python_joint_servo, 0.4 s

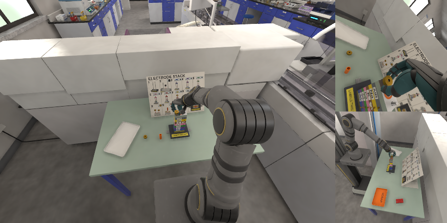R joints 13 14 7 114 43 30 -72, 503 27 207, 0 -1 -100, 85 53 -1, 27, tips 13 20 104, 20 59 106, 5 59 105. Torso joints 590. Base. Head -8 48. Camera 17 148 761, 66 -9 -74, -14 -99 0
arm.servo_j([0.229, 0.245, 0.130, 1.982, 0.758, 0.519, -1.265])
arm.gripper.move(0.027)
arm.move_thumb(0.013, 0.020, 0.104)
arm.move_index(0.020, 0.059, 0.106)
arm.move_middle(0.005, 0.059, 0.105)
torso.move(0.590)
base.move(0.000, 0.000, 0.000)
head.move(-0.138, 0.838)

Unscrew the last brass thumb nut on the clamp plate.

arm.servo_j([-0.354, 0.162, -0.319, 2.097, -0.004, 0.247, 0.086])
arm.move_thumb(0.013, 0.019, 0.104)
arm.move_middle(0.005, 0.058, 0.105)
base.move(0.000, 0.000, -0.001)
